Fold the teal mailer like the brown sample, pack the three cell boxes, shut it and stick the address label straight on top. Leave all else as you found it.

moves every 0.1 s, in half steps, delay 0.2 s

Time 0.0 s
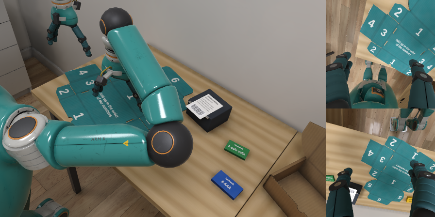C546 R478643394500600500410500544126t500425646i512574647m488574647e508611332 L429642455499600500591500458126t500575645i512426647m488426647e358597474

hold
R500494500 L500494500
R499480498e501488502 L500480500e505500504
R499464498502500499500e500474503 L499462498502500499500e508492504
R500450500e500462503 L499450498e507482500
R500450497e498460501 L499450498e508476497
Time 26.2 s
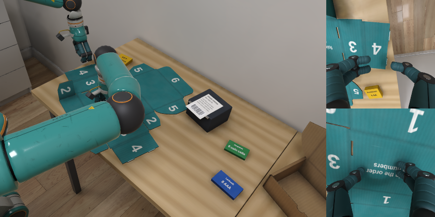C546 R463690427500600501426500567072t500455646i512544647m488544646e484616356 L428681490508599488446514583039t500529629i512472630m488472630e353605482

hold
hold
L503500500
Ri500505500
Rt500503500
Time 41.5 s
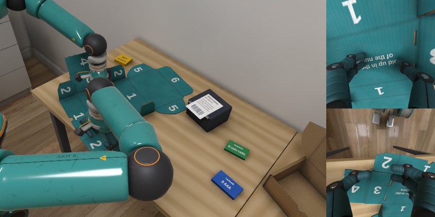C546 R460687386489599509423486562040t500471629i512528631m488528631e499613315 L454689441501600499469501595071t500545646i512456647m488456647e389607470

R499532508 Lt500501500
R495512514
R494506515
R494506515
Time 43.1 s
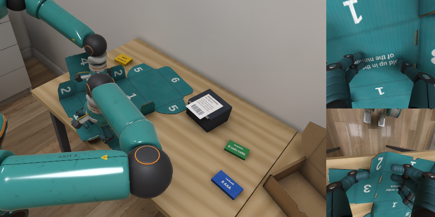C546 R455679394481597517425475561040t500471628i512528631m488528631e498612317 L454689441501600499470501595075t500546645i512451646m488458646e389607470

R468504547501498502500t500500502 Lt500490500i500510501m500504501
R471514548495498496500t500497503 Lt500494500i500508501m500500501
R473526546491500492500t500496503 Lt500497501i500507501m500498501
R475536542490500487500t500495503 Lt500498501i500506501
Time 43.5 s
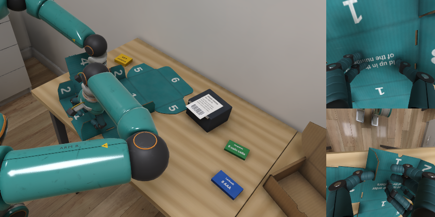C546 R448678404478596519425471560033t500478627i512528631m488528631e497613326 L454689441501600500470500595067t500541645i512451646m488463646e389607470

R481542535491500489500t500495502 Lt500499501i500505501m500497501
R488544527493500490500t500496501
R493542518492500493500t500496501e482510536
R497528510495500494500
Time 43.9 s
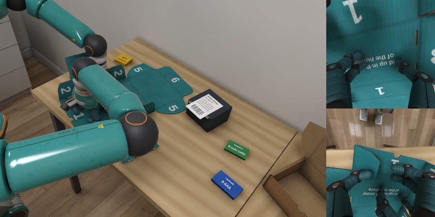C546 R443686412486598512423481561038t500473630i512528631m488528631e492616341 L454689441501600500470500595067t500541645i512451646m488463646e389607470

R507482490t500498500 Lt500499500
R521440469
R533422454
R537434446500502503500t500501500
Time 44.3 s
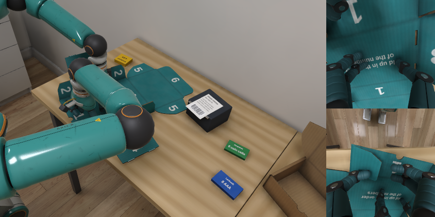C546 R443686412490599509423486562041t500470630i512528631m488528631e490616346 L454689441501600500470500595067t500541645i512451646m488463646e389607470

R540454441499506506500
R540474444499512511500
R532488466499526521500e514496433
R520494490499538528500t500500499
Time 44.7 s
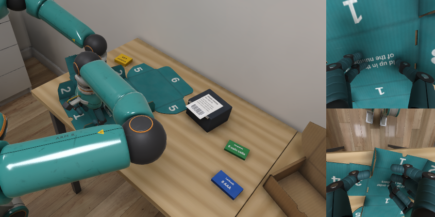C546 R451673400488599510425484564040t500471630i512528631m488528631e496608331 L454689441501600500470501595067t500541645i512451646m488463646e389607470

R513498500500542533500
R511498504501544534500 Lt500500501m500496501
R511498504500544533500
R512498503498544534500
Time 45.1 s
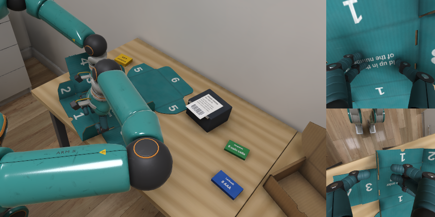C546 R454671397468593517454469584040t500471629i512528631m488528631e498610316 L454689441501600500470501595067t500541645i512451646m488463646e389607470

R512498503500544536500
R510500503501544534500
R510498503501544534500e497510454
R508498501501544534500
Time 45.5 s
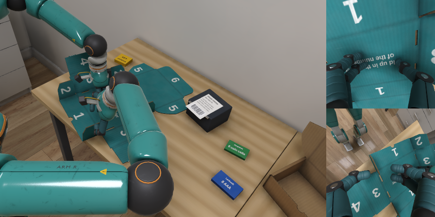C546 R456670398455585528488464592040t500471629i512528631m488528631e499613310 L454689441501600500470500595067t500541645i512451646m488463646e389607470

R510498503500544533500 Lt500499500
R508500501500544533500
R510498503501544534500
R508500501501544534500 Lm500497501
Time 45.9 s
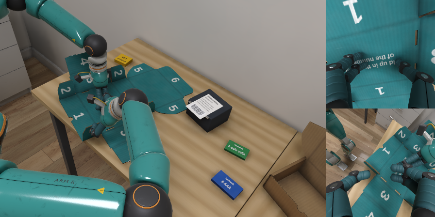C546 R457669398447573544527466590040t500471629i512528631m488528631e498616300 L454689441501600500470500595067t500541645i512451646m488463646e389607470

R507500502501544534500
R507498502501544534500
R507500502501544534500e492494466
R507500502502542532500 Lt500500501m500496501
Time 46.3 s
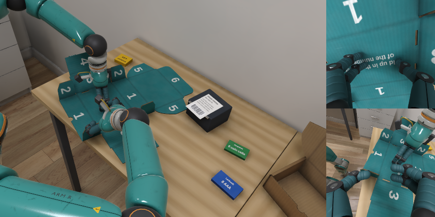C546 R458668399448559562563477575040t500471629i512528631m488528631e496618290 L454689441501600500470501595067t500541645i512451646m488463646e389607470

R507500502500526520500
hold
hold
hold
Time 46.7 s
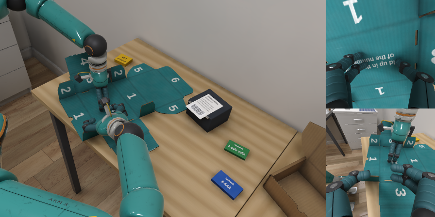C546 R459668399454550574582491557040t500471629i512528631m488528631e495617284 L454689441501600500470500595067t500541645i512451646m488463646e389607470

hold
R500502503
Lt500499500
R501502502
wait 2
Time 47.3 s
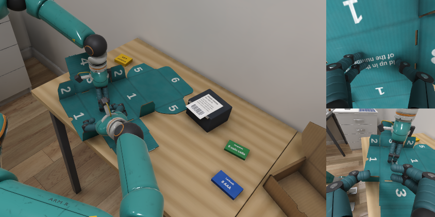C546 R459668399454550573581490557040t500471629i512528631m488528631e495617285 L454689441501600500470501595067t500541645i512451646m488463646e389607470

Rt500497502i500503502m500503502
Rt500481509i500520510m500520510
Rt500457509i500548510m500548510
Rt500441498i500564497m500563497
Rt500451489i500553487m500552487
Rt500471488
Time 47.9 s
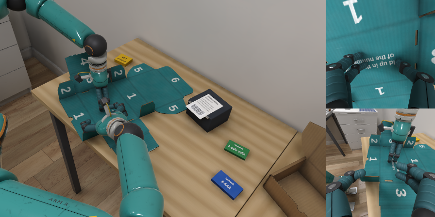C546 R459668399454550573581490557082t500451639i512550642m488550642e495617284 L454689441501600500470501595067t500541645i512451646m488463646e389607470

Rt500486491m500511493
hold
hold
R497536512505500504500t500504504i500494503m500494503 L497528502
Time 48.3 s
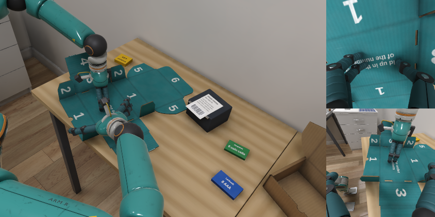C546 R459668399454550573581490557126t500401628i512602629m488601630e495617284 L454689441501600499470501595067t500541645i512451646m488463646e389607470

R493568523510500507500 L497530502t500500501
R491584527513500510500t500505504i500496502m500494503
R506482495496500498500t500500501m500499500 L502502503500500500500i500504501
Rt500502502i500498502m500498502
